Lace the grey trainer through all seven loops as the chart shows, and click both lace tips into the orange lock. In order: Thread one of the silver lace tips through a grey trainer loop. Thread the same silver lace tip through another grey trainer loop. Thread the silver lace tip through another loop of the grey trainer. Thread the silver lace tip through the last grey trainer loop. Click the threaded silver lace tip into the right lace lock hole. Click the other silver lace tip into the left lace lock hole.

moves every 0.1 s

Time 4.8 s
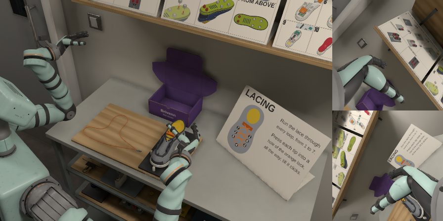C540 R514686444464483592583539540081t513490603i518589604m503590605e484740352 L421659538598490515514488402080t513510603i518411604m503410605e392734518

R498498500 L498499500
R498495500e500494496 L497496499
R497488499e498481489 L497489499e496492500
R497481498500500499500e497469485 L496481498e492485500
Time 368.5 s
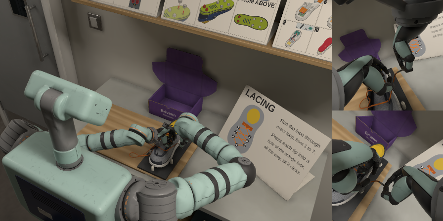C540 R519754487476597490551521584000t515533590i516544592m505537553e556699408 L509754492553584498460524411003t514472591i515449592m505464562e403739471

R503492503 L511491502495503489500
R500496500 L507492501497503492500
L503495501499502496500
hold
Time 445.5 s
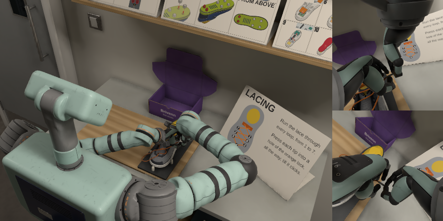C540 R520753488478597490549520585000t515532590i516544592m506538554e557697408 L517754490556583496458524412003t514472591i515449592m505463562e410741467

Lt500495500i500505500
hold
Lt500496500i501505500
Lt500501500i501505500
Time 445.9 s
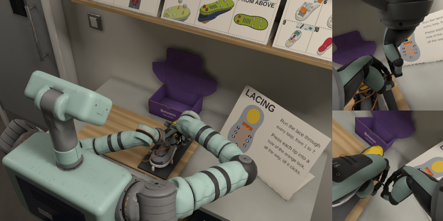C540 R520753488478597490549520585000t515532590i516544592m506538554e557697408 L517754490556583496458524412000t514468591i516454592m505463562e410741467

Lt500499499i500502499
Lt501495496i501504496m500500498
Rt500504498i500496498m500500499 Lt502490494i502507494m500500497
Rt500503498i500497498
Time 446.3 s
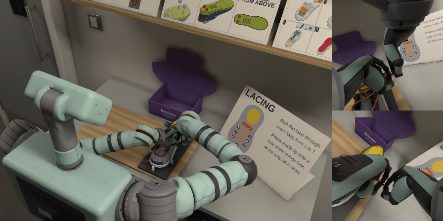C540 R520753488478597490549520585000t515532590i516544592m506538554e557697408 L517754490556583496458524412000t515467590i517455591m505463561e410741467

Rt500501499i500499499m499500500 Lt501492496i500507496m500500497
Rt500499500i500501500m500500501 Lt501491495i497508495
Ri500501500 Lt501494497i497505498m500500497
Rt500498500i500502500 Lt501496499i499504499
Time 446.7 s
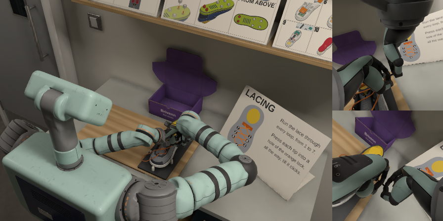C540 R520753488478597490549520585000t515531590i516545592m505537554e557697408 L517754490556583496458524412000t513465589i516457590m505463557e410741467

Rt500497500i500503500 Lt502495498i501505498m500500497
Rt500496500i500506500m500499503 Lt502494497i501506497
Rt500498500m500500505 Lt502492496i501507496m500499498
Ri499503500m500500505
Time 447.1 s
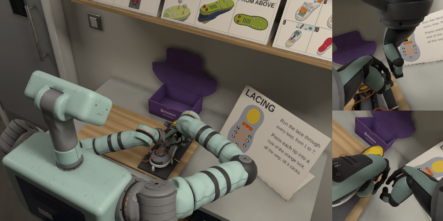C540 R520753488478597490549520585003t515528590i516551592m506537558e557697408 L517754490556583496458524412000t514465590i517458591m505463554e410741467

Rm500500505 Lt502491495i501508495
Lt502491495i500508495
L498498500
R502498497 L494495501501500501500t502495496i500505496m500501502
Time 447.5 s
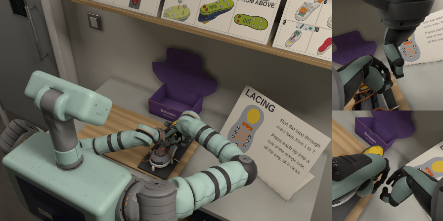C540 R520753488478597490549520585003t515528590i515551592m506537562e557697408 L516754490556583496458524412000t513465590i517458591m505462554e410741467

R505499496 L489492503502500503500t502502499i500497499m500501505
R503504496503500502500 L485489505502500504500t502508501i499491501m500501506
R500510497506500503500 L483487506502500504500t501508501i499491502m500500503
R497515497509500505500 L482487507502500504500t500506501m500500504
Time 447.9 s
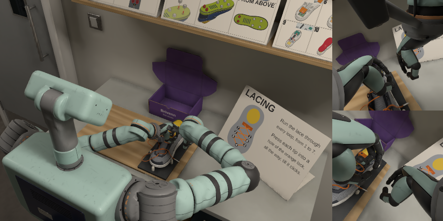C540 R521757487475597496549516586003t515528590i515551592m506537562e558699405 L510749493551586499457524413002t514472590i516450592m505463559e407740469

R495519498512499507500 L483489507502500504500
R494521499513499507500 L486490505502500504500
R494522499512500507500 L489492503502500503500
R494523499510500507500 L493495501t501499500i500501499
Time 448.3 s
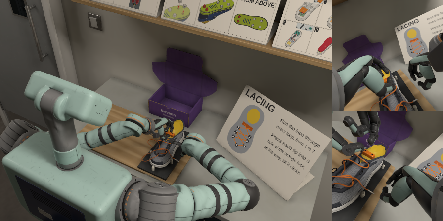C540 R519765487465593511547507588003t515528590i515551592m506537562e558710397 L504746495547588501456525414004t514473590i515448592m505464562e403739471

R495524500509500505500 Le498496505
R495522500508500504500 L499498500t500499500i500501500
R496518500506500503500
R498509500
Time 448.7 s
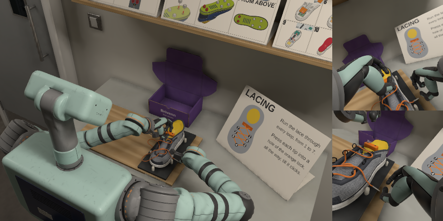C540 R517775488459589521546500589003t515528590i515551592m506537562e555720392 L504746495547588501456525414003t515472590i515449592m506464562e403739472

hold
R499499499
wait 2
R499500499503500504500
R498503499507501508500
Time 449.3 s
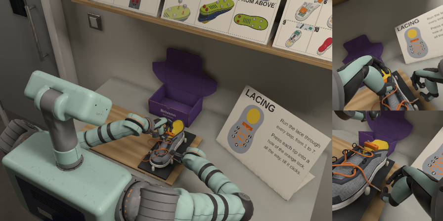C540 R517776488457587523546500589003t515528590i515551592m506537562e555721391 L504746495547588501456525414003t514472590i515449592m506464562e403739472

R499504498509503511500
R499505498510504513500
R498505498510503513500
R498505498510503512500
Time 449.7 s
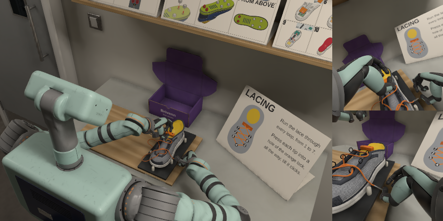C540 R516778488443574536550496586003t515528590i515551592m506537562e552728384 L504746495547588501456525414003t514472590i515449592m506464562e403739472

R498505499508503509500
R497505500505502506500
R496505501503501503500
R495503502501500501500
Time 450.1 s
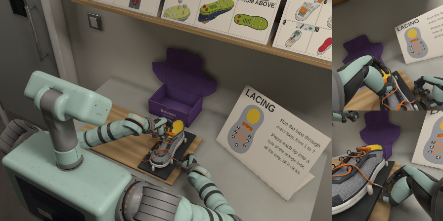C540 R515781488437564544553494584003t515528590i515551592m506537562e548733381 L504746495547588501456525414003t515472590i515449592m506464562e403739472

R495503502
R495502502
R496501502
R497501501
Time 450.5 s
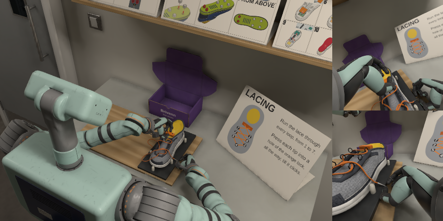C540 R514782489437564544553495585003t515528590i515551592m506537562e547734382 L504746495547588501456525414003t514472590i515449592m506464562e403739472

R497501500
hold
hold
hold
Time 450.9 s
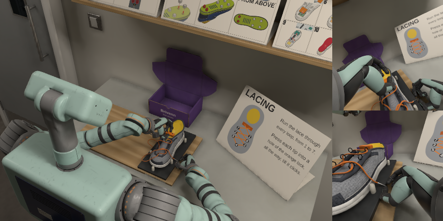C540 R514783489437564544553495585003t515528590i515551592m506537562e547735382 L504746495547588501456525414003t514472590i515449592m506464562e403738472

hold
Rt500504501i501495500
hold
hold
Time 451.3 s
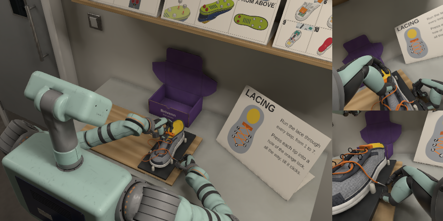C540 R514783489437564544553495585000t515529590i516548592m506537562e547735382 L504746495547588501456525414003t514472590i515449592m506464562e403738472

Rt499504500i500495500
Ri500495500
hold
Rt500501500
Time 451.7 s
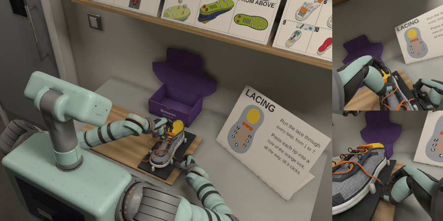C540 R514783489437564544553495585000t515532590i516544592m506537562e547734382 L504746495547588501456525414003t514472590i515449592m506464562e403738472

R497500501t500501499i500498499
Rt501504498i501497498m500500498
Rt501505497i501496497m500500497
R498498500t501506497i501495497
